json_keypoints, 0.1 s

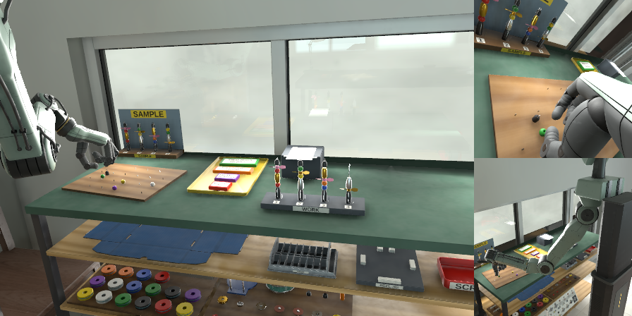R 612 273 42, 4 -4 -100, 67 -74 5, 5, tips 22 39 129, 24 74 131, 8 52 89, -13 49 79. Base. Camera -364 -591 466, 88 35 -32, 35 -94 -6
{"arm": {"points": [607.7, 277.6, 162.3, 603.5, 282.4, 41.8, 620.4, 263.7, 43.1], "thumb": [22.4, 39.0, 128.6], "index": [23.6, 74.3, 131.0], "middle": [7.9, 52.3, 89.3], "ring": [-13.3, 48.6, 79.2]}, "base": [0.0, 0.0, 0.000]}

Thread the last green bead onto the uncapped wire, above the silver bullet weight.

{"arm": {"points": [607.1, 276.5, 141.8, 603.1, 281.9, 21.3, 620.1, 263.1, 22.6], "index": [23.5, 74.1, 130.9], "middle": [7.9, 52.4, 89.5], "ring": [-13.3, 48.6, 79.3]}}
